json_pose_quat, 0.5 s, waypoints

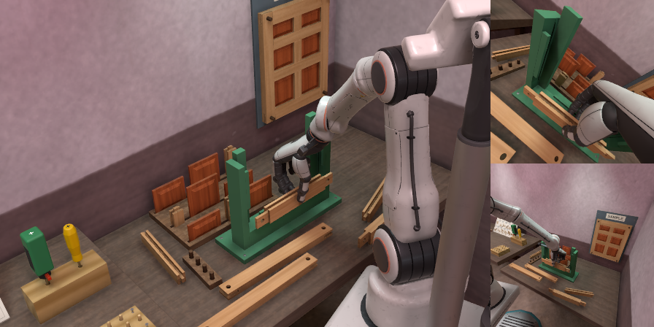R 473 -260 136, -13 5 -99, 98 -14 -13, 17, tips 23 47 178, 30 87 177, 5 85 175, -14 57 94, -30 56 84. Base. Camera -209 906 1133, 49 -68 -55, -83 -56 -5
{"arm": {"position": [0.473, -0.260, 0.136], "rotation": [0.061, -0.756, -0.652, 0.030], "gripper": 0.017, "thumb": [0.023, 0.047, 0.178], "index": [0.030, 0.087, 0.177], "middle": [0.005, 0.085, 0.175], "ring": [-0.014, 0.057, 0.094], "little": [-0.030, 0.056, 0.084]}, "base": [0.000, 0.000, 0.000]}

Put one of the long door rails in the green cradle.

{"arm": {"position": [0.496, -0.263, 0.130], "rotation": [0.055, -0.759, -0.648, 0.025], "gripper": 0.003, "thumb": [0.027, 0.080, 0.165], "index": [0.029, 0.070, 0.171], "middle": [0.006, 0.071, 0.168], "little": [-0.029, 0.055, 0.084]}}
